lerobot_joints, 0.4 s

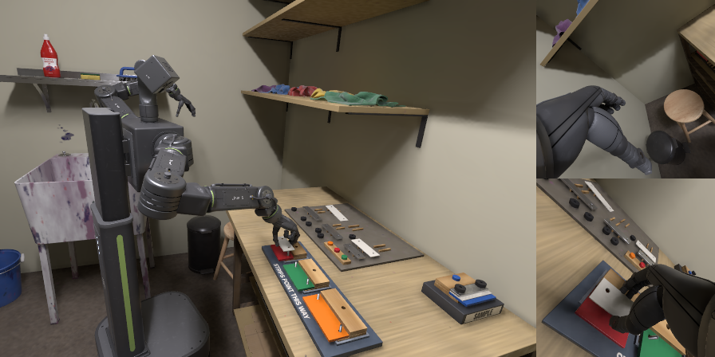R joints 96 123 -112 127 55 -45 36, 311 -503 63, 2 -1 -100, 94 -33 2, 35, tips 13 16 104, 20 63 105, 5 63 105, -8 34 48, -18 34 43. L joints 39 119 -16 109 115 -69 10, 378 448 373, 0 0 -100, -100 0 0, 81, tips 13 10 103, 18 -89 104, 3 -90 105, -11 -90 102, -24 -88 86. Torso joints 669. Base. Camera -272 -1113 559, 60 74 -31, 79 -62 6
{"right_j1.pos": 95.6, "right_j2.pos": 123.2, "right_j3.pos": -112.1, "right_j4.pos": 127.1, "right_j5.pos": 54.8, "right_j6.pos": -44.8, "right_j7.pos": 36.4, "right_grip.pos": 43, "right_thumb_x.pos": 12.8, "right_thumb_y.pos": 15.5, "right_thumb_z.pos": 104.4, "right_index_x.pos": 20.1, "right_index_y.pos": 62.7, "right_index_z.pos": 105.4, "right_middle_x.pos": 5.4, "right_middle_y.pos": 62.9, "right_middle_z.pos": 105.1, "right_ring_x.pos": -8.1, "right_ring_y.pos": 34.4, "right_ring_z.pos": 47.6, "right_little_x.pos": -18.1, "right_little_y.pos": 33.9, "right_little_z.pos": 43.4, "left_j1.pos": 38.6, "left_j2.pos": 119.1, "left_j3.pos": -15.9, "left_j4.pos": 109.1, "left_j5.pos": 114.7, "left_j6.pos": -69.0, "left_j7.pos": 9.9, "left_grip.pos": 100, "left_thumb_x.pos": 12.6, "left_thumb_y.pos": 10.4, "left_thumb_z.pos": 103.3, "left_index_x.pos": 17.7, "left_index_y.pos": -89.1, "left_index_z.pos": 104.2, "left_middle_x.pos": 3.4, "left_middle_y.pos": -89.6, "left_middle_z.pos": 105.2, "left_ring_x.pos": -10.5, "left_ring_y.pos": -90.1, "left_ring_z.pos": 102.1, "left_little_x.pos": -23.6, "left_little_y.pos": -87.9, "left_little_z.pos": 85.7, "t1.pos": 669.2, "forward.pos": 0.0, "left.pos": 0.0, "turn_left.pos": 0.0}

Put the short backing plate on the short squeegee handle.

{"right_j1.pos": 95.2, "right_j2.pos": 123.2, "right_j3.pos": -113.1, "right_j4.pos": 126.2, "right_j5.pos": 55.2, "right_j6.pos": -43.4, "right_j7.pos": 35.9, "right_grip.pos": 24, "right_thumb_x.pos": 14.8, "right_thumb_y.pos": 26.5, "right_thumb_z.pos": 102.4, "right_index_x.pos": 19.0, "right_index_y.pos": 56.4, "right_index_z.pos": 104.5, "right_middle_x.pos": 5.1, "right_middle_y.pos": 57.5, "right_middle_z.pos": 104.2, "right_ring_x.pos": -8.1, "right_ring_y.pos": 34.5, "right_ring_z.pos": 47.4, "right_little_x.pos": -18.1, "right_little_y.pos": 34.9, "right_little_z.pos": 42.5, "left_j1.pos": 38.6, "left_j2.pos": 119.0, "left_j3.pos": -15.9, "left_j4.pos": 109.1, "left_j5.pos": 114.7, "left_j6.pos": -69.0, "left_j7.pos": 9.9, "left_grip.pos": 100, "left_thumb_x.pos": 12.6, "left_thumb_y.pos": 10.4, "left_thumb_z.pos": 103.3, "left_index_x.pos": 17.7, "left_index_y.pos": -89.1, "left_index_z.pos": 104.2, "left_middle_x.pos": 3.4, "left_middle_y.pos": -89.6, "left_middle_z.pos": 105.2, "left_ring_x.pos": -10.5, "left_ring_y.pos": -90.1, "left_ring_z.pos": 102.1, "left_little_x.pos": -23.6, "left_little_y.pos": -87.9, "left_little_z.pos": 85.7, "t1.pos": 669.2, "forward.pos": 0.0, "left.pos": -0.1, "turn_left.pos": 0.0}
